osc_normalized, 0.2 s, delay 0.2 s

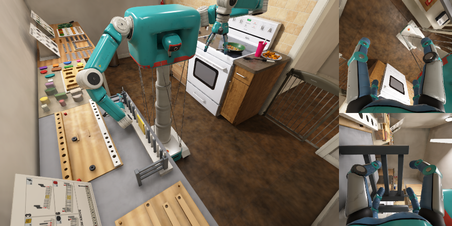R 72 -407 104, -100 -3 0, -2 71 70, 81, tips 0 -47 123, 47 0 123, 0 47 123, -47 0 123. L 330 151 446, 0 0 -100, 0 -100 0, 126, tips 0 73 123, 73 0 123, 0 -73 123, -73 0 123. Base. Camera 943 -499 764, -62 37 -69, 50 87 3

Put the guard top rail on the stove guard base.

[0.065, -0.108, 0.064, 0.003, -0.258, -0.013, -0.29, 0.000, 0.000, 0.000, 0.000, 0.000, 0.000, 0.000, 0.000, 0.000, 0.000, 0.000, 0.000, 0.000, 0.000, 0.000, 0.000, 0.000, 0.000, -1.00, 0.000, 0.000, 0.000, 0.000, 0.000, 0.000, 0.000, 0.000, 0.000, 0.000, 0.000, 0.000, 0.000, 0.000, 0.000]
